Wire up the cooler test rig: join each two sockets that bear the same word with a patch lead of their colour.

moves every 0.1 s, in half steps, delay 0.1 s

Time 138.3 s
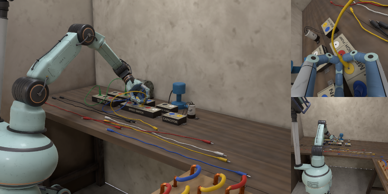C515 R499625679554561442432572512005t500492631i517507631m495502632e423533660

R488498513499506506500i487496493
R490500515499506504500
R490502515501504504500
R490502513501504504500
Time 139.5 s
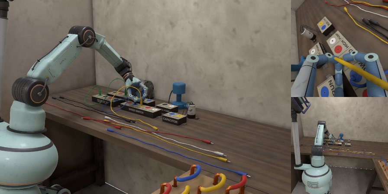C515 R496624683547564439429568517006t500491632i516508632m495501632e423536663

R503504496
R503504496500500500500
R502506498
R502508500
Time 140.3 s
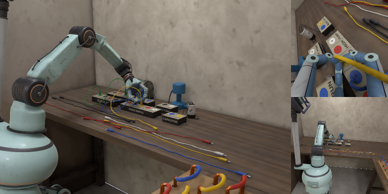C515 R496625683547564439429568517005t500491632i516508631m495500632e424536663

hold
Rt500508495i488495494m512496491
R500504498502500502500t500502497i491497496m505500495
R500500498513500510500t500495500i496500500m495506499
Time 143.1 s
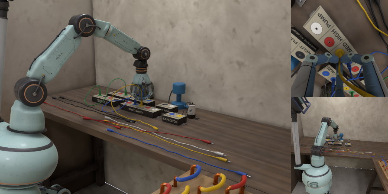C515 R494623683500600501407500537006t500489632i509506632m490506632e428522640

R500522500i489493492
R500524500
R500526500
R500530500i487492491m512493491
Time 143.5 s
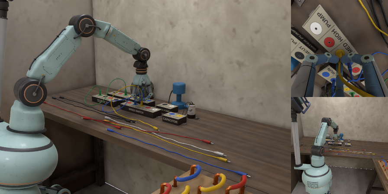C515 R495624683500600501407500537006t500489632i509506632m490506632e429522641

R500528500t500509495
Rt500510494i486491490m514492490
Rt500511493i484490488m516491488
Rt500513492i482489486m517490486
Rm518489486
R500526500i482488485
R500516500
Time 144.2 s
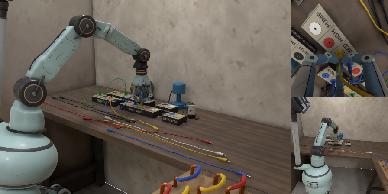C515 R495625683501600501407500537007t500489631i510507631m490506631e429523641

R500506500
R500500500
R500496500t500512491i483489486m517490486
Rt500511493i485490488m515491488
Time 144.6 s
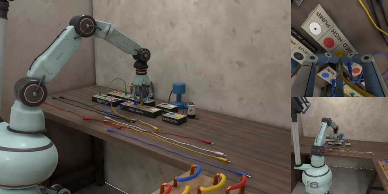C515 R495624683500600501407500537006t500489632i509506632m490506633e429522641

Rt500510493i487492490m513493490
R500498500t500508495i489493492m510494492
Rt500506496i491494494m508495494
Rt500505497i493495495m507496495
Rt500504497i494496496m505497496
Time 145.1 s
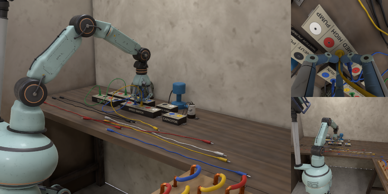C515 R494624683500600501407500537006t500489633i509506633m490506633e429522641

Rt500502498i496497497m503498497
Rt500495499i504502499m496502499
Rt500486500i512507500m488507500
Rt500483501i515508500m486508500
hold
Rt500495500
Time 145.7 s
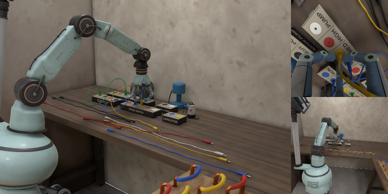C515 R495624683500600501407500537028t500477633i518511633m481511632e429522641

Rt500499499
hold
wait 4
R500496500
R500488500
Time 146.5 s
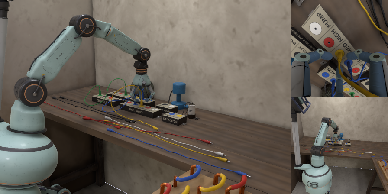C515 R495624683500600501407500537040t500472632i524514633m476514632e429522641

R500476500
R500464500
R498452498
R497444495
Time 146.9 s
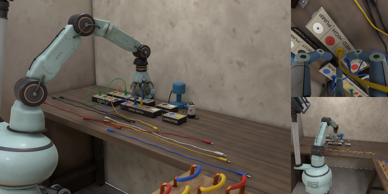C515 R495619683500600501407500537040t500472632i524514633m476514632e427521640

R493440493
R489440488
R488444486
R486454486
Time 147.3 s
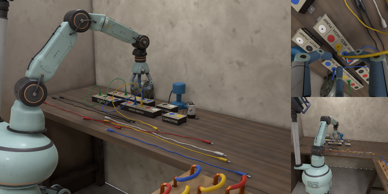C515 R493606681500600501407500537040t500472632i524514633m476514632e423516637

R486466486
R489478488
R495492493
R498498498
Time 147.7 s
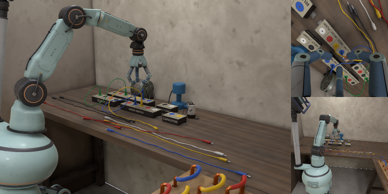C515 R490598678500600501407500537040t500472632i524514633m476514632e419512634

hold
hold
hold
R511502475498510500500t500504500i498499500m502499500
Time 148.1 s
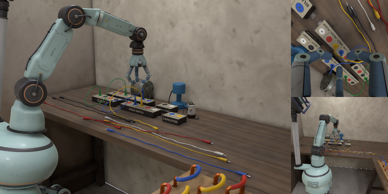C515 R490598678500600501407500537040t500472632i524514633m476514632e418512634

R523502447498524500500t500506500i495498500m504498500
R530502427500546498500
R531506421499566496500t500499500i499499499m501500500
R531510423497576495500t500502499i495497497m505497498
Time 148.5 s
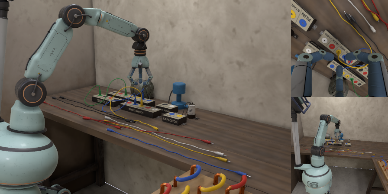C515 R494598668500600500416500554031t500477632i521512633m479512632e419511631

R528514431497578495500t500500499i498498499m502499499
R525518435499578496500t500504498i493496497m506496497
R525522439499578496500t500499501i501501501m499501501
R524526443499578496500t500502500i497499499m503498499
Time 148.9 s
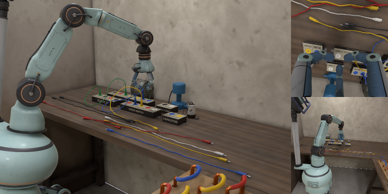C515 R501601652503600498460503592025t500478631i517510631m482510631e421511627

R523528447499578494500t500499501i503502502m498501502
R522530446499578494500t500500501
R522532444499578494500
R525534439499578494500
